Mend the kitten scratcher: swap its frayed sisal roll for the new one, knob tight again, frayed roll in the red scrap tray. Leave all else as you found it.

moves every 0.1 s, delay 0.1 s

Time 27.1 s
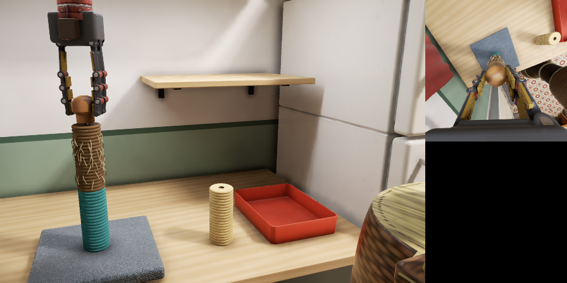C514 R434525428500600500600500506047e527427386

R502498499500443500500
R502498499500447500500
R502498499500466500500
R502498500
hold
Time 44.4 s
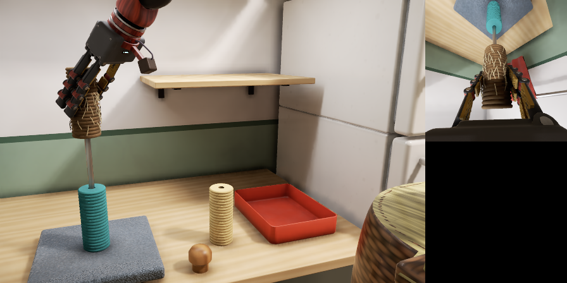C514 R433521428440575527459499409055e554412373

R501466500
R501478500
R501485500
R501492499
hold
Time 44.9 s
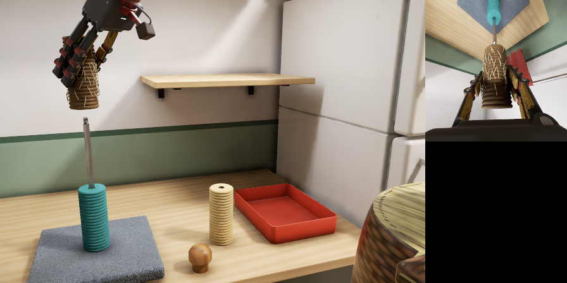C514 R432508428440575527459499409055e560408371

hold
hold
R512498503500501500500
R523498508500502500500
R537498514500504500500
R548501518500507499500
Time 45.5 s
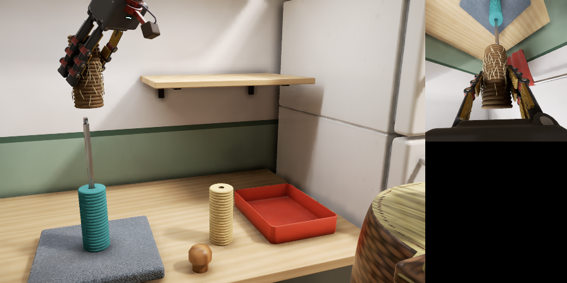C514 R436508430440575528457499410055e563407370

R552508519500508499500
R552516520500508499500
R550522520500508499500
R549526520500508499500
R548526519501508500500
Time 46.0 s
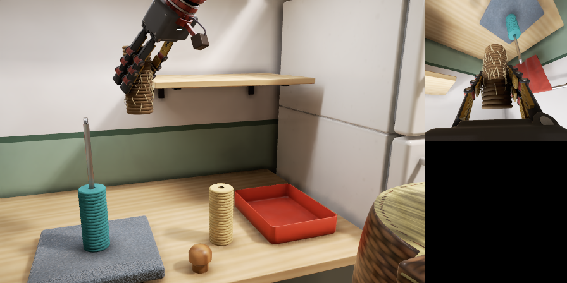C514 R461514440444575535446499416055e574405369

R549526519500508500500
R550525519500509499500
R551526520500509499500
R551526521500509500500
R552526522500510500500
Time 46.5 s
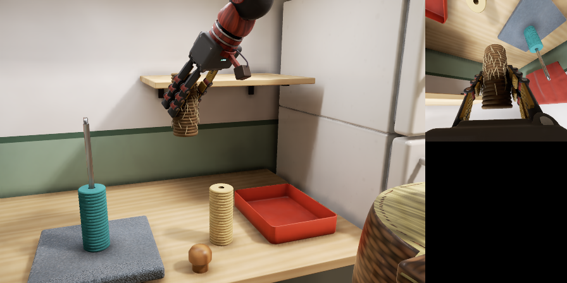C514 R484529450450575543434500425055e578406370

R552526522500510499500
R552526522500510499500
R552525521501511499500
R551525520501511500500
R552526520500511500500
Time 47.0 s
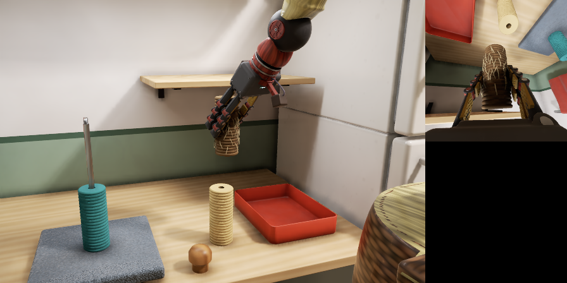C514 R509543461458575551422499437055e580409375

R551527520500511499500
R550527520500512499500
R549528519501512499500
R545532516501511499500
R539539513500509499500
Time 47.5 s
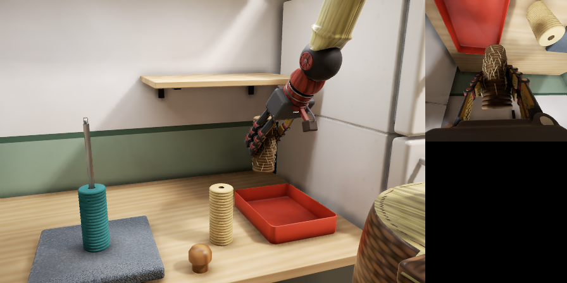C514 R534558472469575558412499453055e580415386

R526547509500506500500
R514551505501504500500
R506548501
R502540499
R501530498
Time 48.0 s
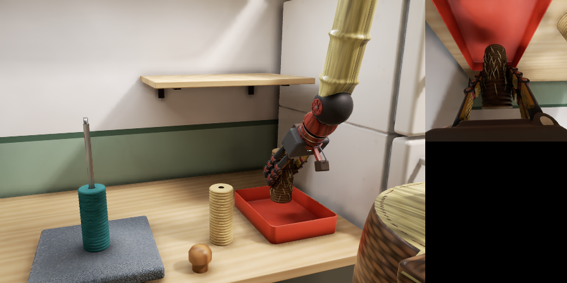C514 R545582477475575561407500462055e575430405

R501522498
R501514498
R501508499
hold
R501500499
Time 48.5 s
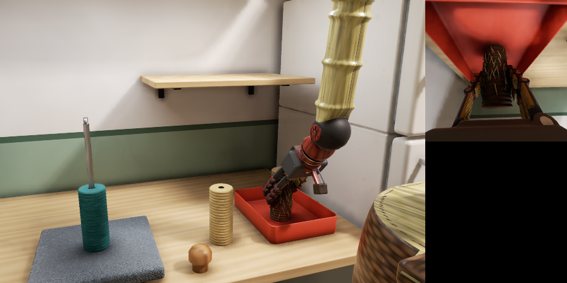C514 R545593477475575561407500462055e572440412

hold
hold
R501498500
hold
hold
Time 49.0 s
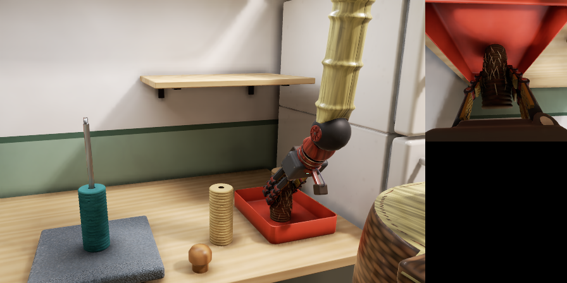C514 R545593477475575561407500462055e572440412

hold
R501499499500500501513
hold
R501499499500500500500
hold
hold
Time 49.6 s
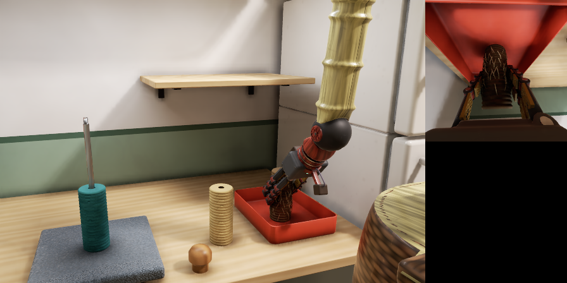C514 R545593477475575561407500462059e572440412

hold
R502498499500500500503
R503493495499500499500
R505487489498500499509
R509475479496500499500
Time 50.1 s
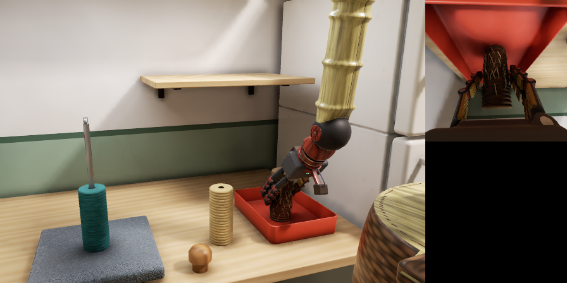C514 R546593476475576561407500462071e572439412

R512465471494499498514
R512458466494499497500
R510459463493498497509
R494468463494495498500
R474481465496490499504
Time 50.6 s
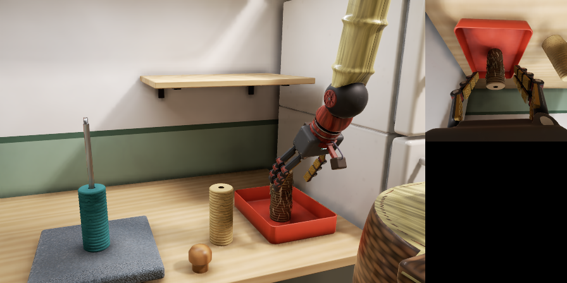C514 R551576461477582553408500460092e580421393

R459494467498487499500
R452500470499485500503
R450502470500485501500
R451502470500485501500
R458501473500486501500
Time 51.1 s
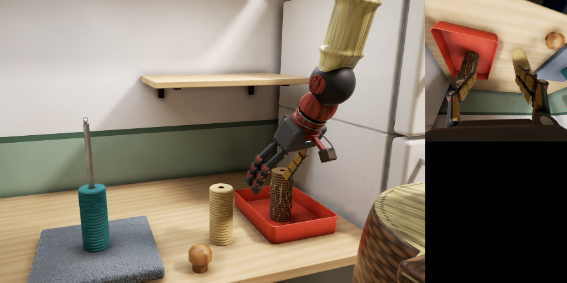C514 R531572445469583545419501442099e575417383

R466500479500489502500
R477500486500492502500
R486499491499495501500
R494499496499497501500
R498498498
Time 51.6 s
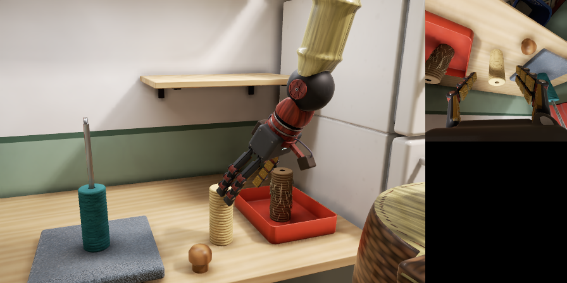C514 R516573435461583540429501429099e569418381

hold
hold
R497507505501500501491
R492516511502500501478
R486526517502501502500
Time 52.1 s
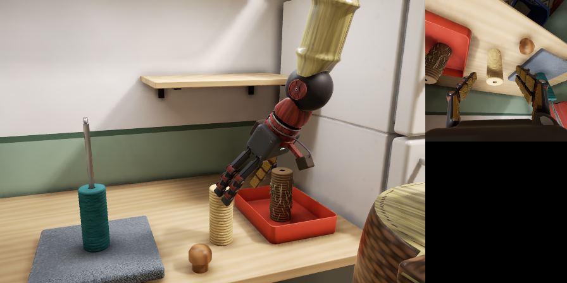C514 R514574435460583539430500429099e568419382

R483531520502501502476
R484533520502501502500
R486530517502500502500
R489524513
R491517510501500502500
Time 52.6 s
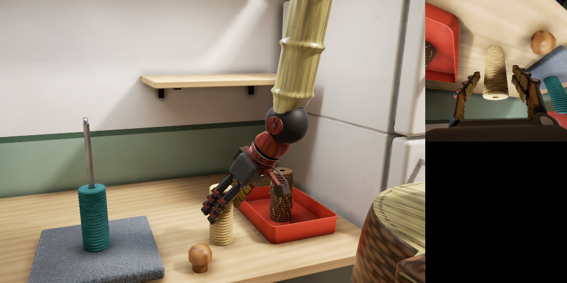C514 R505590445458581542429500429078e555434395

R496508505
R500502501
hold
R501498499500500500467
hold
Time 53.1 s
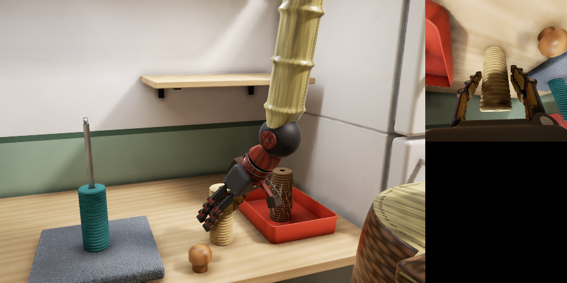C514 R503595448457580543429500429075e552439399

hold
hold
hold
hold
hold
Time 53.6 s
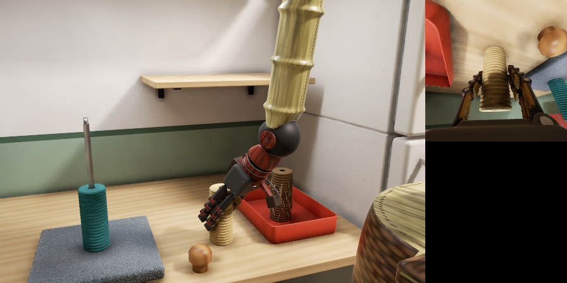C514 R503595448457580543429500429057e552439399

hold
hold
hold
hold
hold
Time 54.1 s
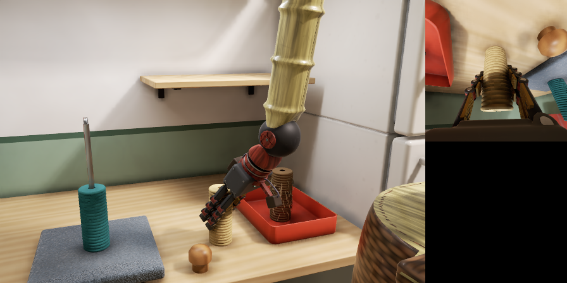C514 R503595448457580543429500429052e552439399

R502489500
R501478500
R499462500
R497452498500499500500
R490446497501498500500
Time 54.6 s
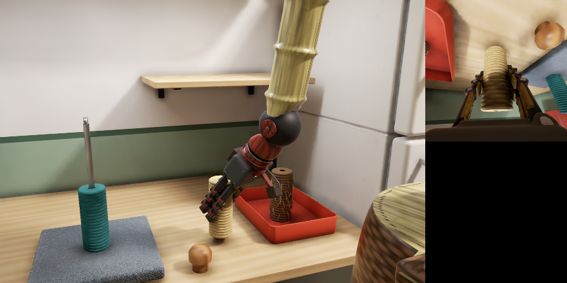C514 R502588448457580543429500429052e555433395

R483447495500497500500
R475450494500495500500
R470453493500494500500
R467454492500494500500
R466454492500494501500
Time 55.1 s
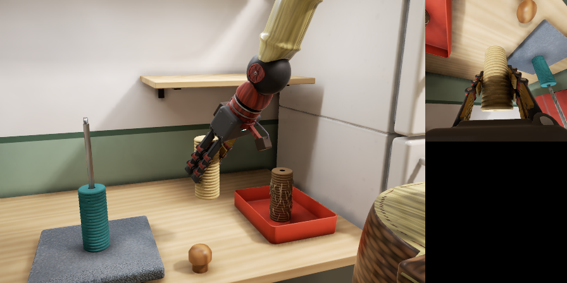C514 R493562445455580540434501425052e565417381

R466453491500494501500
R467454490500494501500
R466454490500494500500
R466454490500495500500
R465454490500495501500
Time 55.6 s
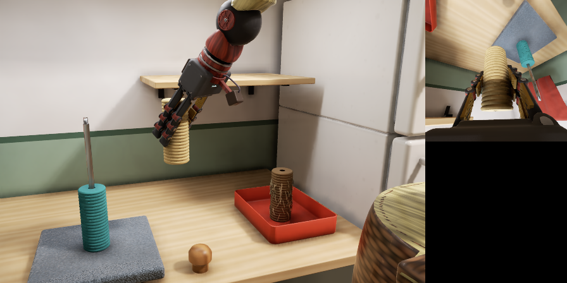C514 R476539440451580535442500418052e570410373

R466455490500495501500
R467455490500495501500
R467455490500495501500
R464460489500495501500
R460467488500494500500
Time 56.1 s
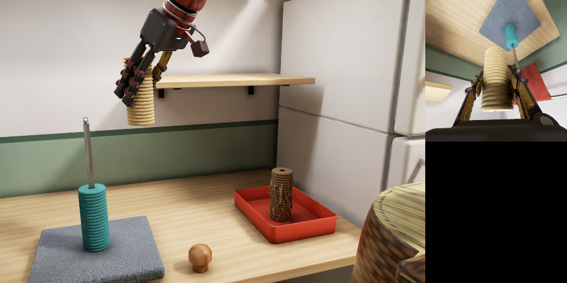C514 R458517435448579531450500414052e571406369

R455479488500494500500
R454489488500494501500
R464499490500496501500
R477503493500497502500
R492504496
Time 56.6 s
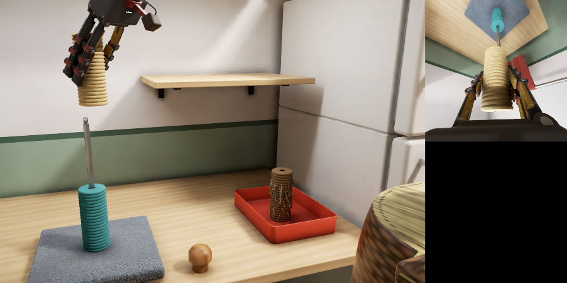C514 R435508429446580526458501409052e560408371

R501503498500499501500
R503501499
hold
hold
hold
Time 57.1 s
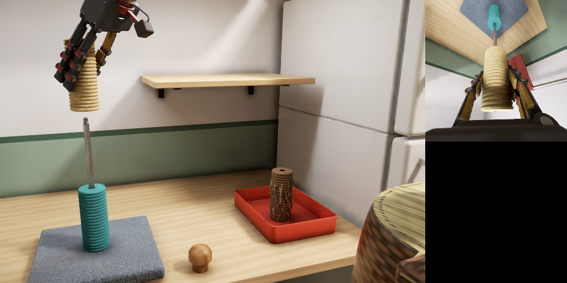C514 R433511428445579525459500409052e557409372

hold
R503499499
R503501499
R502503499
R501503499
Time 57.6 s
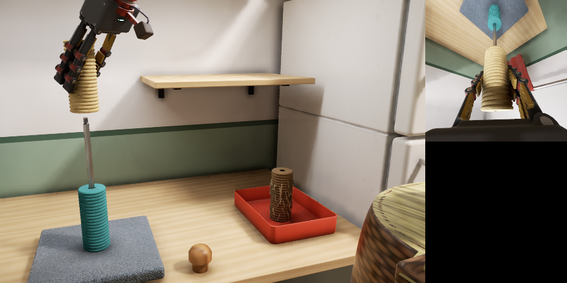C514 R433511428445579525459500409052e557409372

R501503499
R502503499
R503503499
R503503500
R502502500
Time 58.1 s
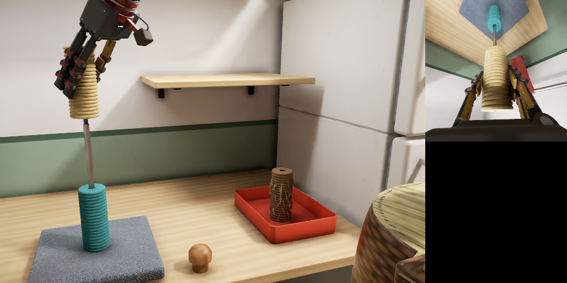C514 R432514428445580525459500409052e556410373

R501503499
R501503499
R502503499
R502502499
R502502499
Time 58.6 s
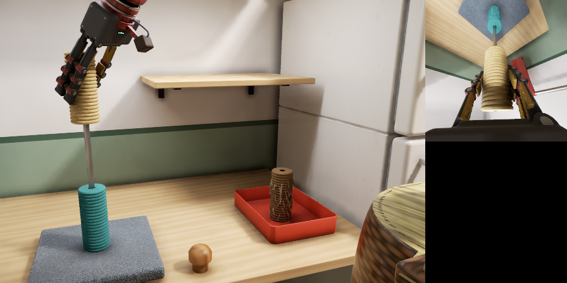C514 R432517428445580525459500409052e555411373

hold
hold
hold
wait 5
R502506499
R502517499
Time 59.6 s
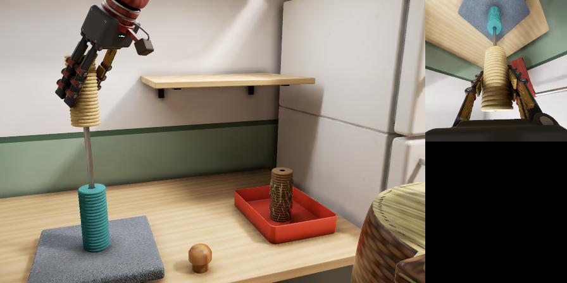C514 R432518428445580525459500409052e555411373

R502530499
R502537499
R502540499
R502540499
R503536499
